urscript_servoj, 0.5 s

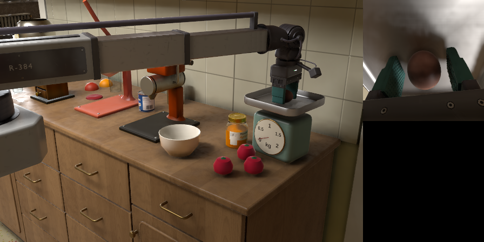R joints 21 210 224 0 -90 69, 827 -302 191, 0 0 -100, -100 0 0, 62. Torso joints 814. Camera -239 -869 554, 68 64 -35, 68 -73 -1
servoj([0.3702, 0.210, 0.224, 0.0003, -1.5754, 1.2031])
rq_move(87)
set_torso([0.814])

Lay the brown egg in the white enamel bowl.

rq_move(95)
